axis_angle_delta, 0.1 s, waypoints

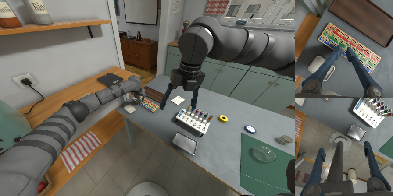R 388 -150 321, 0 0 -100, 0 -100 0, 124. L 714 21 62, 39 -13 -91, -31 -95 0, 14. Camera 103 -4 633, 74 -4 -68, -5 -100 0

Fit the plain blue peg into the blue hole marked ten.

right position: 0.0 0.0 0.0
left position: 0.0 0.0 2.1; rotation: 0.25 0.83 0.50 0.8; gripper: 4.5
